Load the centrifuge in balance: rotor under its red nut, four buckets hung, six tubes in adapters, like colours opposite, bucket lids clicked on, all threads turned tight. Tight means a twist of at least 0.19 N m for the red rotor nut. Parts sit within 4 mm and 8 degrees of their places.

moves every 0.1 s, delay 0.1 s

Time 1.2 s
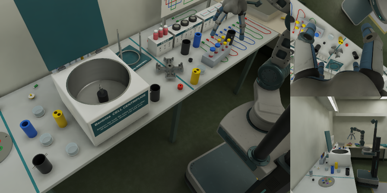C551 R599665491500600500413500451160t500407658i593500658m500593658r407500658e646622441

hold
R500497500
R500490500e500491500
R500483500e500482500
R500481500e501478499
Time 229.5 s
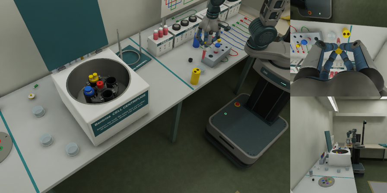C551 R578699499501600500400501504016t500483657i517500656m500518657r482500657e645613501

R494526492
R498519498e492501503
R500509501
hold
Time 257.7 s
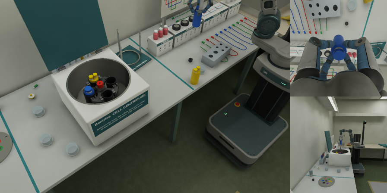C551 R576681560500600500400500509042t500470656i530500657m500531657r469500657e644617535

R495496492
R498502497
hold
hold
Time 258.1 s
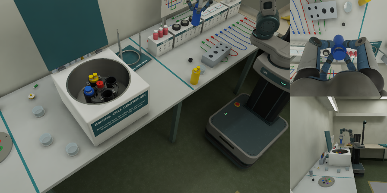C551 R574677556500600500400500509042t500470656i530500657m500531657r469500657e642617533

hold
hold
Ri477501489r521501491 B504500500
B511500500
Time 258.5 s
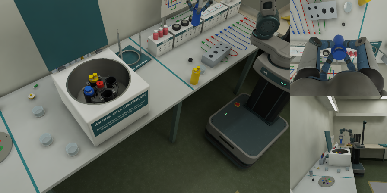C551 R574677556500600500400500509042t500470656i530500657m500531657r469500657e642617533

B519500500
B526500500
Ri477501489r521501491 B532500500
Ri477501489r521501491 B539500500
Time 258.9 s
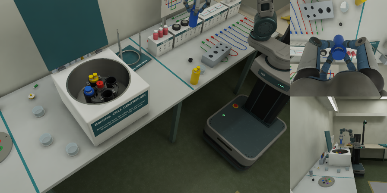C551 R568677552500600500400500509042t500470656i530500657m500531657r469500657e636617528

Ri477501489r521501491 B545500500
Ri477501489r521501491 B551500500
Ri477501489r521501491 B555500500
Ri477501489r521501491 B559500499
